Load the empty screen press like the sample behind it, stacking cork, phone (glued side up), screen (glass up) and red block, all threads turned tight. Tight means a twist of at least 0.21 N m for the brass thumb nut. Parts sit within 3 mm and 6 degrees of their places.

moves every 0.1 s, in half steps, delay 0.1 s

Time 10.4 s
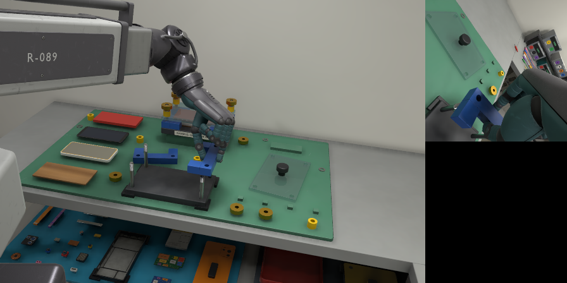C528 R501609437492595470597501477001t515532622i516564623m507533570r492529564l483531556e464554434

R492502506
R496504505
R499506504
R500508503
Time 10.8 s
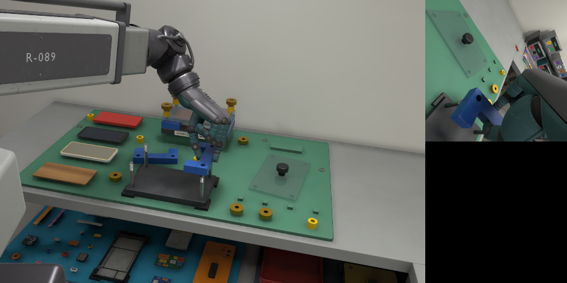C528 R499609438492595469597501478001t515532622i516564623m507533570r492529564l483531556e463555435

R499510502
R499510502
R499510502
R499510502
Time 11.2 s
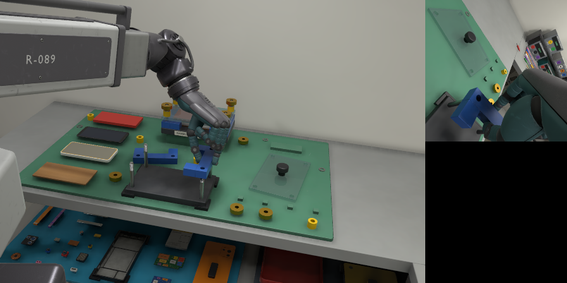C528 R499611438492595469597501478001t515532622i516564623m507533570r492529564l483531556e463556435

R499510502
R500510503
R502512501
R502508501
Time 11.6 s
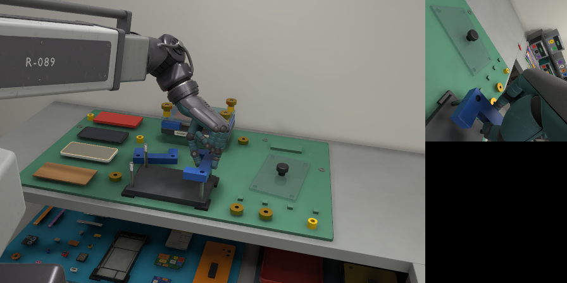C528 R499613438492595469597501478001t515532622i516564623m507533570r492529564l483531556e463558435

hold
hold
R500500500
R500502500
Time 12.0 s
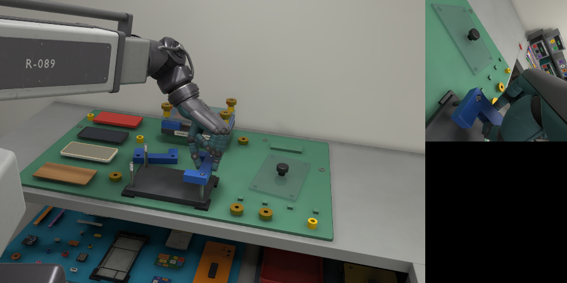C528 R499615438492595469597501478001t515532622i516564623m507533570r492529564l483531556e463559435

R500502503
R500506503
R499510502
R499510502
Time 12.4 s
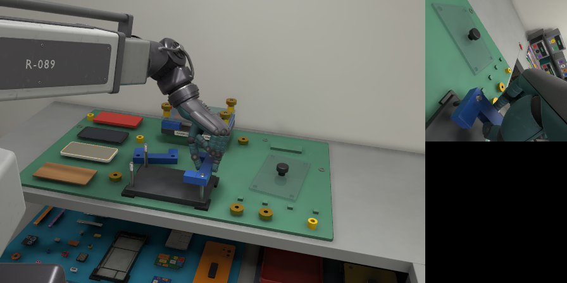C528 R499615438492595469597501478001t515532622i516564623m507533570r492529564l483531556e463560436

R500510503
R500510503
R500510500
R500510500
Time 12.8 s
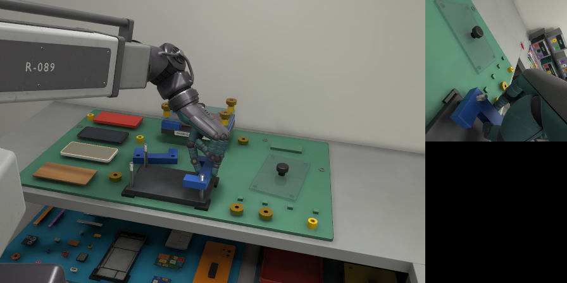C528 R499618438492595469597501478001t516532622i516564623m507533570r492529564l483531556e463562436

R500512503
R500512503
R499512502
R500510500
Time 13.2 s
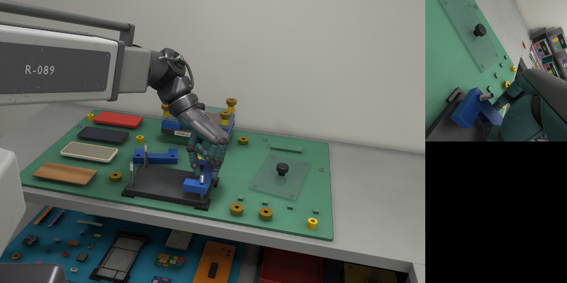C528 R499620438492595469597501478001t516532622i516564623m507533570r492529564l483531556e463564436

R500510503
R500510503
R499510502
R500510500
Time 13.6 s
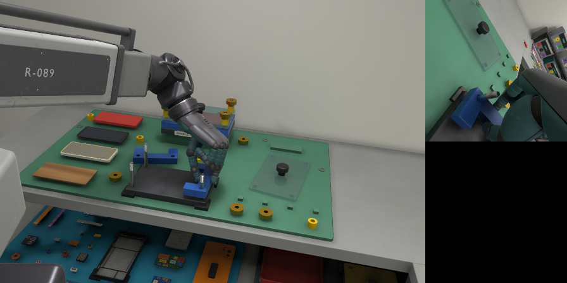C528 R499623438492595469597501478001t516532622i516564623m507533570r492529564l483531556e463566436

R500512500
R500510503
hold
hold
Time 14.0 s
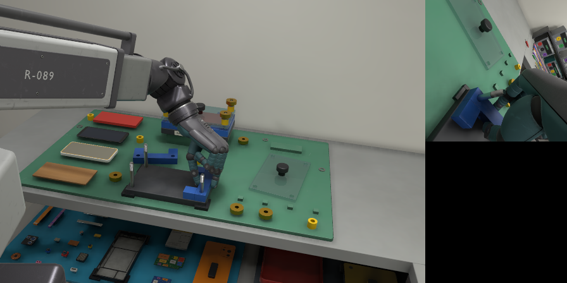C528 R499625438492595469597501478001t515532622i516564623m507533570r492529564l483531556e463568436

R499504502t501511496i501490498
Rt500504499i500497499r500500499
Rt500499500i501500500r500500501
Ri501500500r499500500
Rt500499500i501500500r500500499
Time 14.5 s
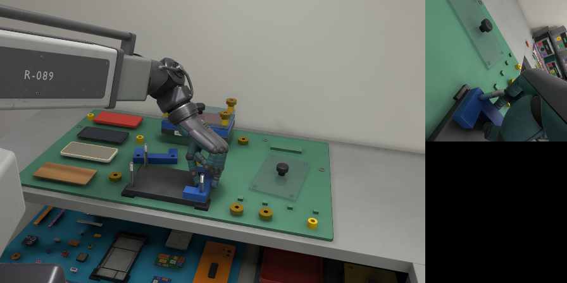C528 R499625438492595469597501478002t514532622i516566623m507533570r492529565l483531557e463568436

R502498501t501498500i500501500r500500499
R505474507t500496500i499503500
R508446512t500495500i499504500
R513432516t500496500i499502500
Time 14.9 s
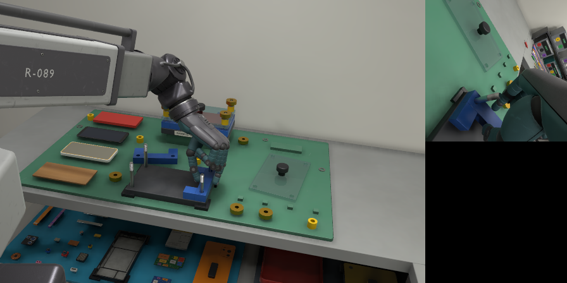C528 R499621439492595469597501478007t515529622i516568623m507533570r492528565l483531557e464566436

R516432519t501496500i500501500m500500506r500501506l500500506
R514444520m500500509l500500505
R511458515t500499500m500502508l500501507
R506478508m500501505r499501503l500500504
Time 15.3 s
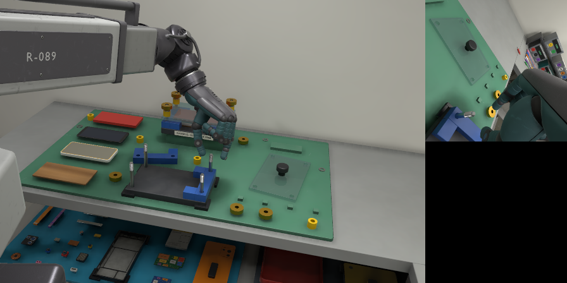C528 R502608442492595469597501478012t515524622i516570623m507532576r492529570l483531561e466555439

Rm500501503r499501503l500500506
R499500502m500501503r500501503l500500505
Ri499501500m500501503r500501503l500500504
Rm500501503r500501503l500501502
Rm499501503l500501502 B493497500
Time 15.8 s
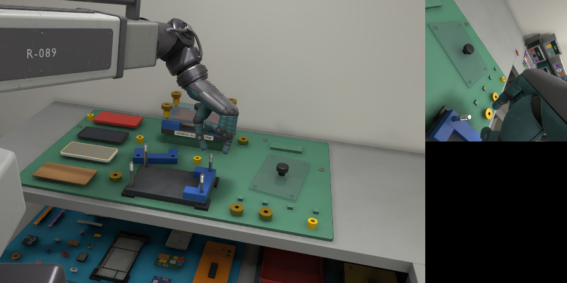C528 R503606443492595469597501478013t515524622i515571623m507534582r492531576l482531568e467553440

Rm499501503l500501502 B481491500
Rm500501503r500500501l500501502 B467484500
Rm500501503 B456479500
Rm500501502 B449476500
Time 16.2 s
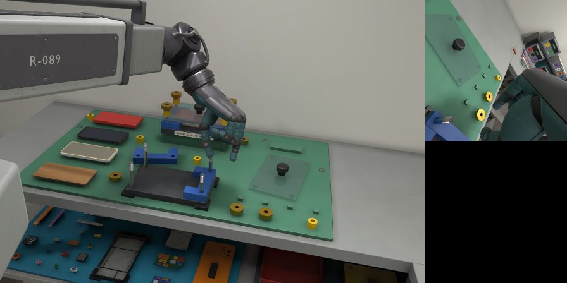C528 R508607434492595469597501478014t515524622i515571623m506535585r492531578l482532570e471553433

B447475501
B448475501
B452477500
B460481500
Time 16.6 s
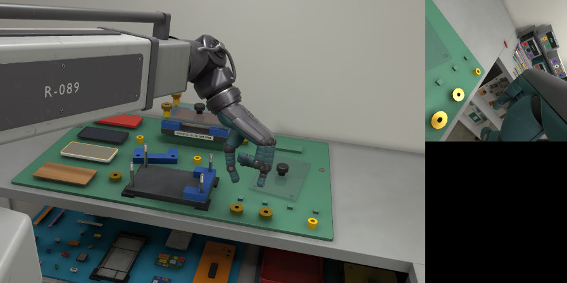C528 R519606412492595469597501478014t515524622i515571623m506536587r492531578l482532570e482553411

B472487500
B486493500
hold
hold
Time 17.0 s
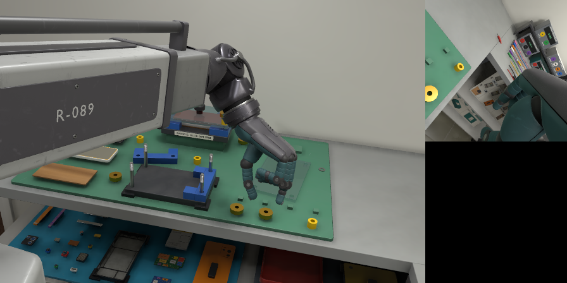C528 R525606402492595469597501478014t515524622i515571623m506536587r492531578l482532570e489553399

hold
hold
hold
hold
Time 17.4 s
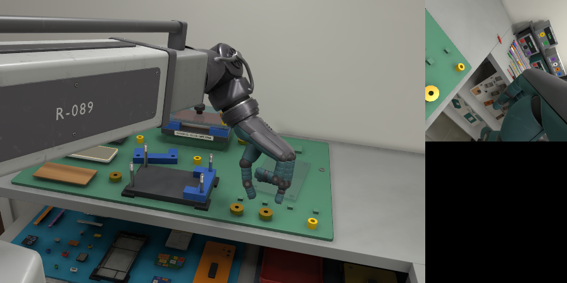C528 R524606402492595469597501478014t515524622i515571623m506536587r492531578l482532570e488553399

hold
R481498526502480501500t500501500
R457498553503460503500t500503499i500499500r500500499
R435500579502440504500t501508498i501494499m500499498r500499497l501500499
R421502595503426505500t500501500i500499500m500501500r500500499l500500501
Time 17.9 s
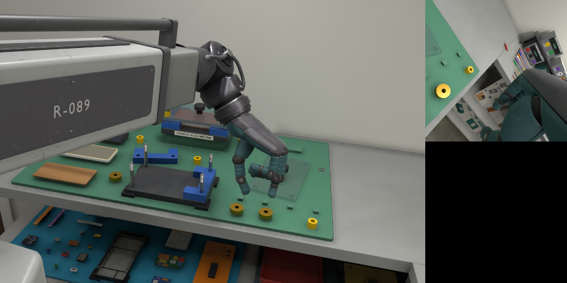C528 R520606407495595469600502492013t515525622i515571623m506536587r492531578l482532570e483552400

R414504603505418507500t500501500i500499500m500500499l500500501
R413508604503416508500t500505499i501495500m500499498r500499497l501500499
R414514606502414510500t500497501i500501501m500500501r500500501l501500501
R414520606502416510500r500500501
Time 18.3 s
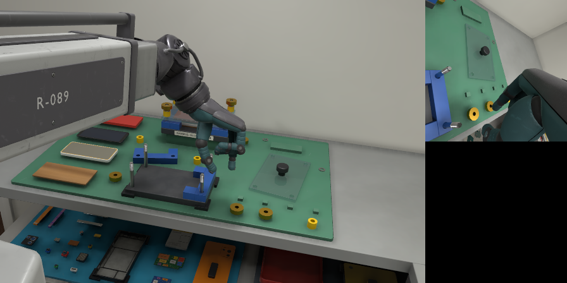C528 R504607428509595471588506547007t515529621i515567623m506536585r492531577l482532570e468552403

R414526606501416508500
R417532603499416507500
R423534595499422507500
R431532586499432507500
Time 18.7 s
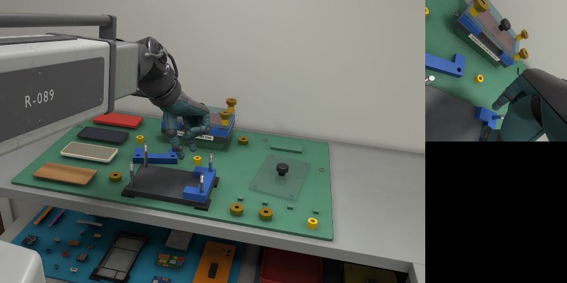C528 R486612449519596478545511589012t515526622i515570623m506536587r492531578l482532571e461555411

R444528571499444507500
R455526556499456507500
R471522536499470504500
R485520521500482503500
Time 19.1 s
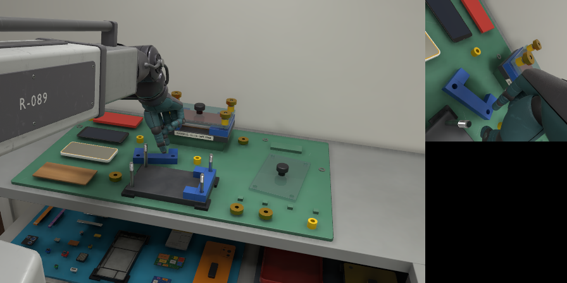C528 R474618465523596486504514599012t515526622i515570623m506536587r492531579l482532571e459559421

R494512510
hold
hold
hold
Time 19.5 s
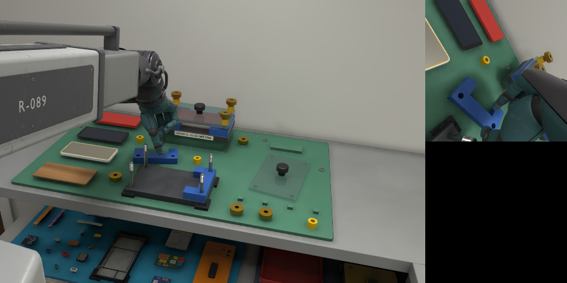C528 R471621467523596487496514599012t515526622i515570623m506536587r492531579l482532571e459562423

hold
hold
R503500500
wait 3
R490520505
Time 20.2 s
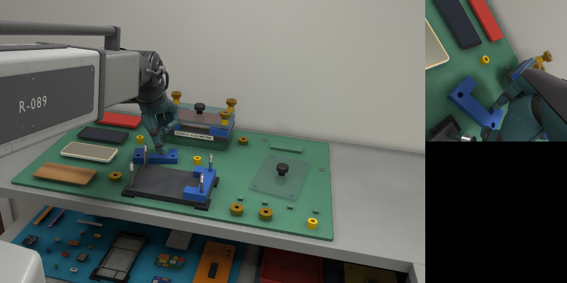C528 R472621467523596488496514599012t515526622i515570623m506536587r492531579l482532571e460562423

R484538510
R487540510498498499500
R495532503
R499518502
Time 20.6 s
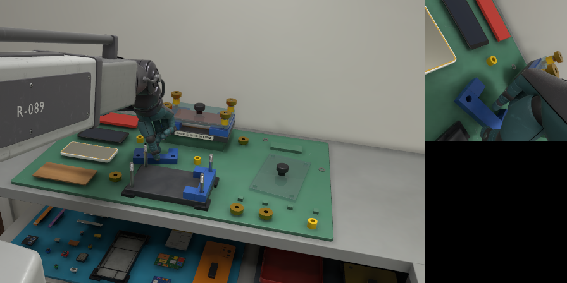C528 R470626468523596487496514599012t515525622i515570623m506536587r492531579l482532571e458567424

hold
hold
Rt500505500i501495500
Rt500506500i501493499
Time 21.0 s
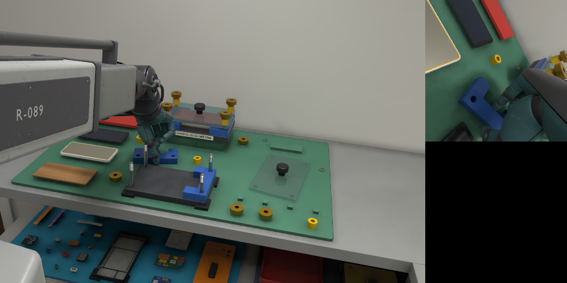C528 R469629469524596488496514599012t515526622i515569623m506536587r492531579l482532571e458568424

Rt500506500
Rt500500499
Rt500502499i500501500
Rt500508497i500496499m500499498r500500498l500500499
Rt501513496i501490498m500498496r500499496l501499497
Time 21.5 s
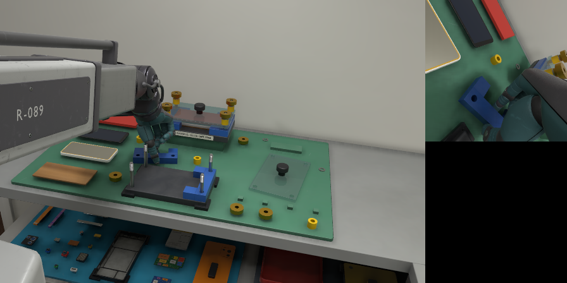C528 R469629469524596487496514599006t515529622i516565622m506536587r492531578l482532571e458568424

Rt501513496i502488498m500498496l502499496
Ri502487498m500498496r500499496l502500496
Rm500498496r500499496l502500496
R500500500t501513496m500498496r500499496l501499496
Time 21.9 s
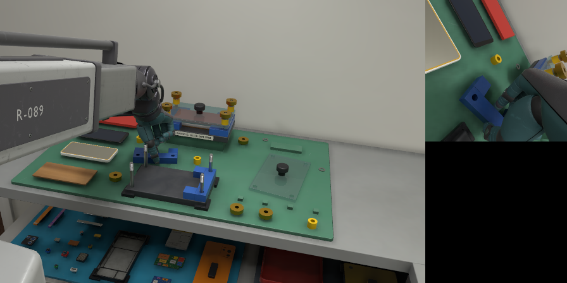C528 R469629469524596487496514599002t515531621i516564622m506534582r492530574l483531566e458568424

Rt501511497i501491498m500499496r500499496l501499496
R500496503t501507498i501495499m500499496r500499496l501499496
R500492503t500506498i500497499m500499496r500499496l500500498
R502486501m500500497r500500496l500501499
